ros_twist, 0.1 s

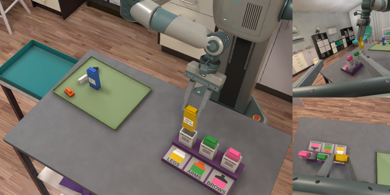R 642 35 245, 43 -3 -90, -5 -100 1, 47. L 488 422 248, 75 -65 -7, -66 -74 -12, 128. Base. Camera 1344 289 1243, -53 -33 -78, -53 85 -1

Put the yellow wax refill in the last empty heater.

right_twist: {linear: {x: -0.003, y: 0.003, z: -0.066}, angular: {x: 0.00, y: 0.00, z: 0.00}}
right_gripper: {position: 0.041}
left_twist: {linear: {x: 0.000, y: 0.000, z: 0.000}, angular: {x: 0.00, y: 0.00, z: 0.00}}
left_gripper: {position: 0.128}
cmd_vel: {linear: {x: 0.000, y: 0.000}, angular: {z: 0.00}}
